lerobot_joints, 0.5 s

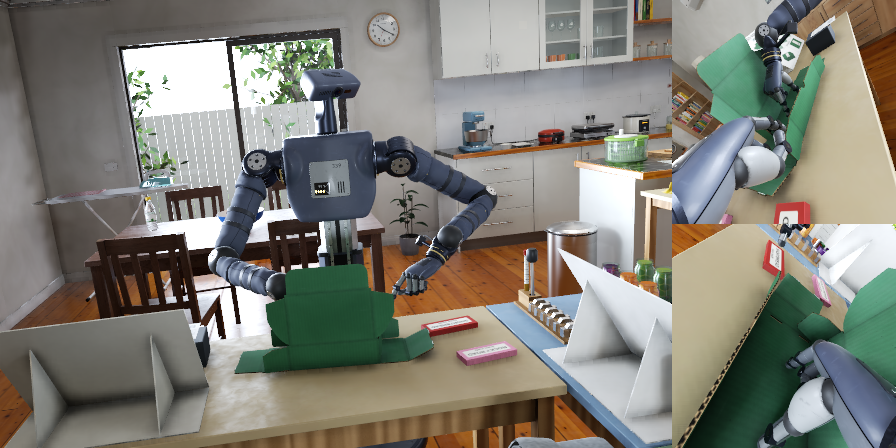R joints 34 22 -53 83 67 -63 -50, 484 -23 14, 2 1 -100, 7 100 1, 65, tips 13 -9 124, 14 97 126, 7 45 63, -10 43 56, -22 42 51. L joints -28 56 -5 127 73 -36 -37, 343 214 84, 16 -21 -96, -58 77 -26, 0, tips 32 -78 95, 29 -110 122, 6 -40 64, -10 -37 59, -22 -38 55. Torso joints 751. Base. Camera 1851 113 659, -98 -6 -21, -4 99 -9
{"right_j1.pos": 34.4, "right_j2.pos": 21.9, "right_j3.pos": -52.5, "right_j4.pos": 82.6, "right_j5.pos": 67.1, "right_j6.pos": -63.1, "right_j7.pos": -50.1, "right_grip.pos": 68, "right_thumb_x.pos": 12.6, "right_thumb_y.pos": -9.1, "right_thumb_z.pos": 123.8, "right_index_x.pos": 13.8, "right_index_y.pos": 96.9, "right_index_z.pos": 126.2, "right_middle_x.pos": 6.7, "right_middle_y.pos": 44.7, "right_middle_z.pos": 63.1, "right_ring_x.pos": -9.8, "right_ring_y.pos": 42.7, "right_ring_z.pos": 56.3, "right_little_x.pos": -21.5, "right_little_y.pos": 41.6, "right_little_z.pos": 51.3, "left_j1.pos": -27.7, "left_j2.pos": 56.2, "left_j3.pos": -5.1, "left_j4.pos": 126.6, "left_j5.pos": 72.8, "left_j6.pos": -35.5, "left_j7.pos": -36.8, "left_grip.pos": 0, "left_thumb_x.pos": 32.3, "left_thumb_y.pos": -78.4, "left_thumb_z.pos": 94.7, "left_index_x.pos": 28.8, "left_index_y.pos": -109.6, "left_index_z.pos": 121.7, "left_middle_x.pos": 5.6, "left_middle_y.pos": -40.1, "left_middle_z.pos": 63.7, "left_ring_x.pos": -9.8, "left_ring_y.pos": -37.3, "left_ring_z.pos": 58.5, "left_little_x.pos": -22.2, "left_little_y.pos": -37.9, "left_little_z.pos": 54.9, "t1.pos": 751.3, "forward.pos": 0.0, "left.pos": 0.0, "turn_left.pos": 0.0}

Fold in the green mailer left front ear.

{"right_j1.pos": 33.8, "right_j2.pos": 21.3, "right_j3.pos": -53.0, "right_j4.pos": 79.9, "right_j5.pos": 67.4, "right_j6.pos": -62.4, "right_j7.pos": -52.1, "right_grip.pos": 52, "right_thumb_x.pos": 14.9, "right_thumb_y.pos": 2.3, "right_thumb_z.pos": 126.8, "right_index_x.pos": 14.6, "right_index_y.pos": 91.5, "right_index_z.pos": 127.2, "right_middle_x.pos": 6.7, "right_middle_y.pos": 44.7, "right_middle_z.pos": 63.0, "right_ring_x.pos": -9.9, "right_ring_y.pos": 42.8, "right_ring_z.pos": 56.0, "right_little_x.pos": -21.2, "right_little_y.pos": 41.6, "right_little_z.pos": 51.4, "left_j1.pos": -22.9, "left_j2.pos": 51.7, "left_j3.pos": -13.1, "left_j4.pos": 117.2, "left_j5.pos": 75.0, "left_j6.pos": -32.8, "left_j7.pos": -46.1, "left_grip.pos": 0, "left_thumb_x.pos": 32.3, "left_thumb_y.pos": -78.4, "left_thumb_z.pos": 94.8, "left_index_x.pos": 28.8, "left_index_y.pos": -109.4, "left_index_z.pos": 121.7, "left_middle_x.pos": 5.6, "left_middle_y.pos": -39.7, "left_middle_z.pos": 64.1, "left_ring_x.pos": -9.8, "left_ring_y.pos": -37.4, "left_ring_z.pos": 58.4, "left_little_x.pos": -22.1, "left_little_y.pos": -37.9, "left_little_z.pos": 54.8, "t1.pos": 750.2, "forward.pos": 0.0, "left.pos": 0.0, "turn_left.pos": 0.0}
